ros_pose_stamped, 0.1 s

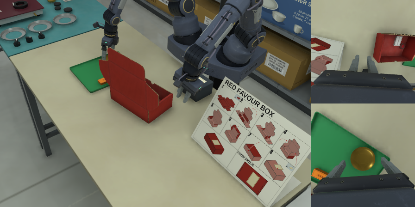R 388 -431 56, 7 -16 -99, -91 -42 0, 110. L 516 183 182, 0 -21 -98, -1 -98 21, 24. Base. Camera 1346 783 1052, -56 -50 -67, -68 74 1
right_pose: {position: {x: 0.3880, y: -0.4305, z: 0.0561}, orientation: {x: 0.840, y: -0.536, z: 0.072, w: 0.047}}
right_gripper: {position: 0.1097}
left_pose: {position: {x: 0.5159, y: 0.1828, z: 0.1818}, orientation: {x: 0.995, y: -0.004, z: -0.002, w: 0.104}}
left_gripper: {position: 0.0244}
base: {forward: 0.0000, left: 0.0000, turn_left: 0.000}

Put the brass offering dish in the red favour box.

right_pose: {position: {x: 0.3884, y: -0.4303, z: 0.0282}, orientation: {x: 0.834, y: -0.545, z: 0.071, w: 0.047}}
left_pose: {position: {x: 0.5159, y: 0.1830, z: 0.1818}, orientation: {x: 0.995, y: -0.004, z: -0.002, w: 0.104}}
